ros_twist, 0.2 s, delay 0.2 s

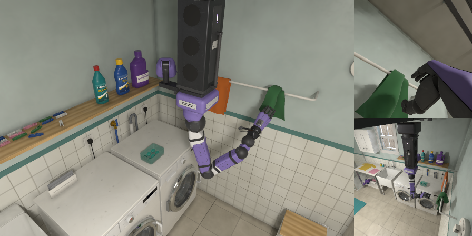R -281 -392 1362, -7 -100 -1, -20 1 98, 60, tips 15 10 122, 21 85 123, 4 85 123, -12 86 120, -28 87 105. Base. Camera -503 897 2027, 49 -70 -51, -82 -57 0

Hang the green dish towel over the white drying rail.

twist: {linear: {x: -0.002, y: 0.068, z: -0.005}, angular: {x: -0.19, y: -0.06, z: -0.09}}
gripper: {position: 0.061}
thumb: {thumb_x: 0.000, thumb_y: 0.000, thumb_z: 0.000}
index: {index_x: 0.000, index_y: 0.000, index_z: 0.000}
middle: {middle_x: 0.000, middle_y: 0.000, middle_z: 0.000}
ring: {ring_x: 0.000, ring_y: 0.000, ring_z: 0.000}
little: {little_x: 0.000, little_y: 0.000, little_z: 0.000}
cmd_vel: {linear: {x: 0.000, y: 0.000}, angular: {z: 0.00}}
